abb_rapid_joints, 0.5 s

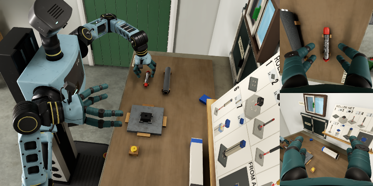R joints 26 60 50 135 -80 89 -81, 352 -298 445, 85 49 -19, 51 -85 12, 112, tips 19 -66 131, 19 66 131, -19 66 131, -19 -66 131. L joints 37 74 -36 133 -105 96 -129, 388 277 69, 15 0 -99, -99 0 -15, 57, tips 19 37 131, 19 -36 131, -19 -36 131, -19 37 131. Torso joints 629. Base. Camera 508 -774 993, -10 69 -71, 99 14 -1
T_ROB_R: MoveAbsJ [25.9,59.8,50.3,135.4,-79.5,88.5,-81.1], vmax, fine, tool0;
T_ROB_R: g_MoveTo 111.7;
T_ROB_R: Set_thumb [18.6,-65.9,131.2];
T_ROB_R: Set_index [18.6,65.7,131.2];
T_ROB_R: Set_middle [-18.6,65.7,131.2];
T_ROB_R: Set_ring [-18.6,-65.7,131.2];
T_ROB_L: MoveAbsJ [37.5,73.6,-35.5,132.8,-104.8,95.6,-129.3], vmax, fine, tool0;
T_ROB_L: g_MoveTo 56.8;
T_ROB_L: Set_thumb [18.6,36.6,130.7];
T_ROB_L: Set_index [18.6,-36.4,130.7];
T_ROB_L: Set_middle [-18.6,-36.3,131.2];
T_ROB_L: Set_ring [-18.6,36.5,131.2];
Set_torso [629.3];
Set_base [0.0,0.0,0.0];

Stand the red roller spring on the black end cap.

T_ROB_L: MoveAbsJ [36.3,73.8,-36.0,132.7,-105.8,93.6,-130.0], vmax, fine, tool0;
T_ROB_L: g_MoveTo 37.0;
T_ROB_L: Set_thumb [18.6,24.6,131.7];
T_ROB_L: Set_index [18.6,-24.4,131.7];
T_ROB_L: Set_middle [-18.6,-24.3,131.2];
T_ROB_L: Set_ring [-18.6,24.6,131.2];
